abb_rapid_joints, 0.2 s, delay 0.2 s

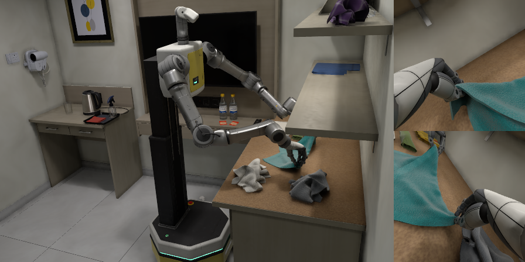R joints 28 24 -27 84 43 -55 -13, 703 -167 69, 8 7 -99, 75 66 10, 1, tips 19 51 133, 25 69 135, 6 67 135, -11 63 132. L joints 39 41 -64 73 5 -22 78, 764 220 74, 26 -21 -94, -95 12 -29, 0, tips 17 -42 135, 26 -56 136, 7 -56 135, -11 -55 132. Torso joints 865. Base. Camera 884 -1787 887, -37 85 -36, 92 38 -7
T_ROB_R: MoveAbsJ [28.0,23.8,-27.5,84.1,42.5,-55.3,-13.0], vmax, fine, tool0;
T_ROB_R: g_MoveTo 1.1;
T_ROB_R: Set_thumb [18.6,50.6,133.2];
T_ROB_R: Set_index [24.5,68.7,134.7];
T_ROB_R: Set_middle [5.6,67.1,135.5];
T_ROB_R: Set_ring [-11.2,62.9,131.6];
T_ROB_L: MoveAbsJ [38.6,41.1,-64.1,73.5,4.6,-22.3,78.0], vmax, fine, tool0;
T_ROB_L: g_MoveTo 0.0;
T_ROB_L: Set_thumb [17.0,-41.7,135.0];
T_ROB_L: Set_index [25.7,-56.0,136.2];
T_ROB_L: Set_middle [7.2,-55.8,135.0];
T_ROB_L: Set_ring [-11.2,-54.9,131.8];
Set_torso [864.7];
Set_base [0.0,0.0,0.0];

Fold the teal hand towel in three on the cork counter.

T_ROB_R: g_MoveTo 0.0;
T_ROB_R: Set_thumb [21.6,77.6,119.1];
T_ROB_R: Set_index [22.8,53.5,129.4];
T_ROB_R: Set_middle [6.5,56.4,131.2];
T_ROB_R: Set_ring [-11.2,62.8,131.6];
T_ROB_L: MoveAbsJ [38.6,41.0,-64.1,73.2,4.5,-22.2,77.9], vmax, fine, tool0;
T_ROB_L: g_MoveTo 44.1;
T_ROB_L: Set_thumb [13.8,-20.3,133.3];
T_ROB_L: Set_index [24.3,-80.8,135.0];
T_ROB_L: Set_middle [6.6,-80.3,135.0];
T_ROB_L: Set_ring [-11.2,-79.9,131.8];
